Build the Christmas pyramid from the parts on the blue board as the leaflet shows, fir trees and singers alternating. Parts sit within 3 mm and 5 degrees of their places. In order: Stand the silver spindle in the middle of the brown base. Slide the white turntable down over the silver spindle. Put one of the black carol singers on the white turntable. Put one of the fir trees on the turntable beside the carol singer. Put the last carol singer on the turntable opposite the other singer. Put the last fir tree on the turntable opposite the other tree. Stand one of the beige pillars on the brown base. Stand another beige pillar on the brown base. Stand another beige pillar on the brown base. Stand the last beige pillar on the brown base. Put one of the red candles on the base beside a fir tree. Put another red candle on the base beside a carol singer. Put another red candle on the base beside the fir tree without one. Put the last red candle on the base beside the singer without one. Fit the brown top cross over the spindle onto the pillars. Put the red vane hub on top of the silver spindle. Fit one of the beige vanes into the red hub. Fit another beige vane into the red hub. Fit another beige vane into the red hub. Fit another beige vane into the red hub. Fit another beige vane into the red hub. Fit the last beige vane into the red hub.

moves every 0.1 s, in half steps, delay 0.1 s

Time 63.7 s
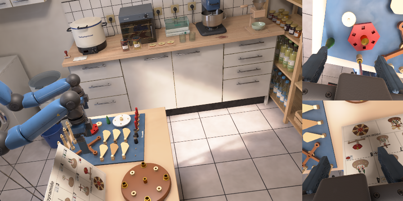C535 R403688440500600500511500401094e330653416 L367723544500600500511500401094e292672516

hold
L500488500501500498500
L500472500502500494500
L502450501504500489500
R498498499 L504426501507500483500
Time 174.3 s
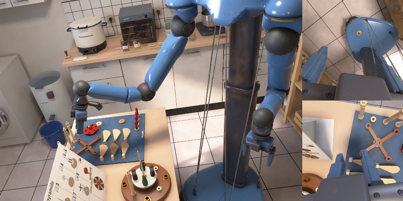C535 R379700478469594487463500593034e467675510 L582727431500600500424500565094e625685497

R427526566500508500500
R427526566501508498500
R427524564503508499500
R434522558502508501500
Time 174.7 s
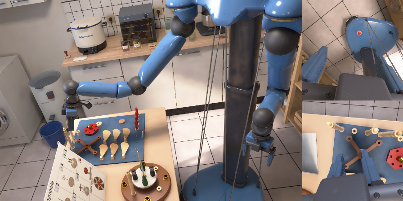C535 R362706493470595490469501595034e457668516 L582727431500600500424500565094e625685497

R449516545500506500500
R466510531500504500500
R483504514
hold
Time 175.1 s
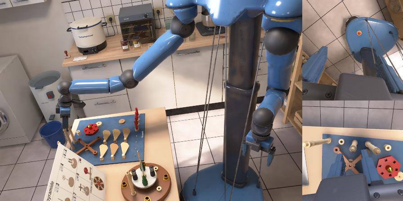C535 R352709502470595491473500596034e448659520 L582727431500600500424500565094e625685497

hold
hold
hold
hold
R496514498
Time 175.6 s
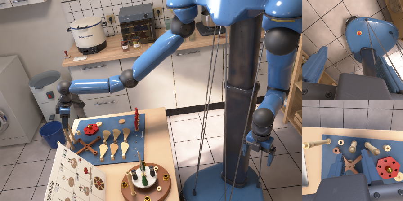C535 R352709502470595492473500596034e448659520 L582727431500600500424500565094e625685497

R491528496501502498500
R489536495
R488538497
R488534497
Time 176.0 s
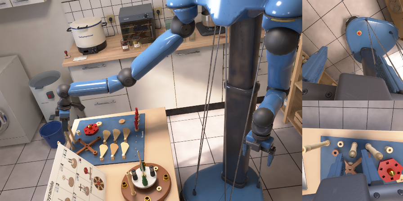C535 R350714501471595492474500597034e446656519 L582727431500600500424500565094e625685497

R492526499
R496514500
hold
hold
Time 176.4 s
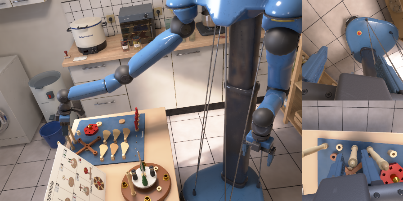C535 R348721501471595492474500597034e443651519 L582727431500600500424500565094e625685497

R501498498500500500466
hold
R500500500
hold
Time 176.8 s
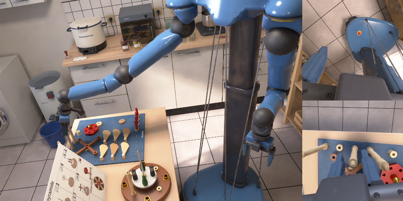C535 R348720501471595492474500597034e443651518 L582727431500600500424500565094e625685497

hold
hold
hold
hold
R500482500
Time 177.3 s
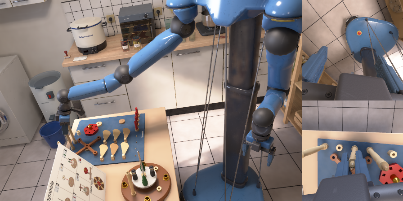C535 R348720501471595492474500597014e443651518 L582727431500600500424500565094e625685497

R503464499
R510460493
R522464486500498500500
R545468474500494500500
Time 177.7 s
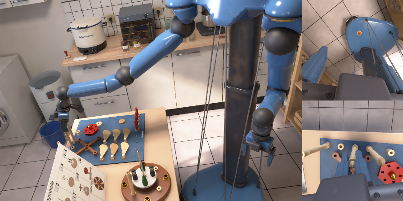C535 R349714500471595492474500597014e445654518 L582727431500600500424500565094e625685497

R566472460500492500500
R579474450500490500500
R586472446500490500500
R586470445501490498500
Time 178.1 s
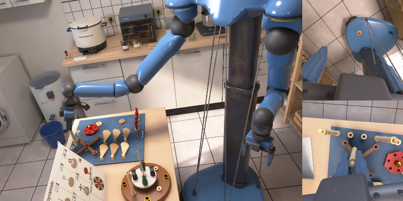C535 R362708492470595490469500595014e456667516 L582727431500600500424500565094e625685497

R586472445501490498500
R586474445499490497500
R588478445499490497500
R589486444500488500500
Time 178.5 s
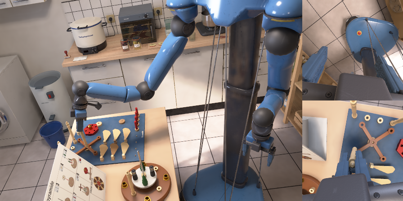C535 R381701480472595488462500592014e467676512 L582727431500600500424500565094e625685497

R590496442500488500500
R590506442501490498500
R589514444501490498500
R589522444500490500500
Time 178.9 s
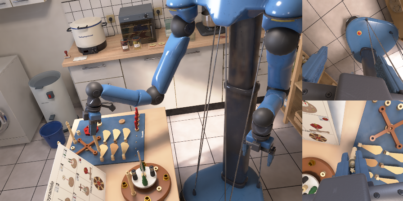C535 R401700467473595486454500589014e479682509 L582727431500600500424500565094e625685497

R586526445498490499500
R586528445498490499500
R586528446500490500500
R583526447500490500500
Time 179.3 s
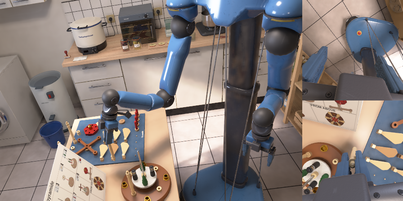C535 R421705455474595484448500585014e491688508 L582727431500600500424500565094e625685497

R577524451499490497500
R561518462499492497500
R540512474500494500500
R520506489
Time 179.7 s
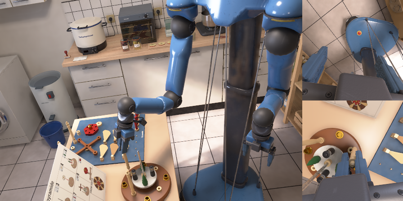C535 R437711445475595482442500581014e499690508 L582727431500600500424500565094e625685497

R505502498
hold
hold
hold
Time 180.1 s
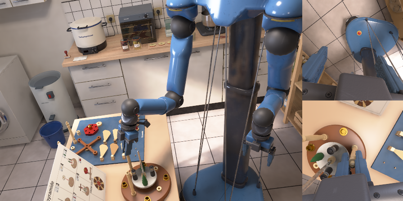C535 R440712443475595482441500581014e501690509 L582727431500600500424500565094e625685497

hold
R500506500
R500512500
R500514500498500499500
R500514500
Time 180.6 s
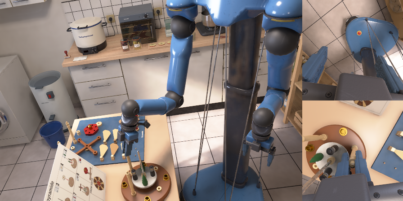C535 R440713443476595482441500581014e501691509 L582727431500600500424500565094e625685497

R500516500
R500516500
R502510501
R502504501
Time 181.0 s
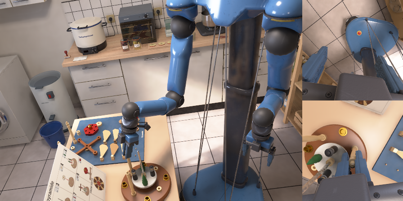C535 R440716443476595481441501581014e502691510 L582727431500600500424500565094e625685497

hold
hold
R500502500501500498513
hold
hold
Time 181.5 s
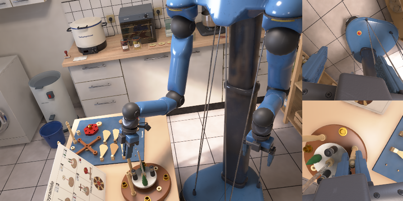C535 R440717443476595481441501581014e502691510 L582727431500600500424500565094e625685497

hold
hold
hold
hold
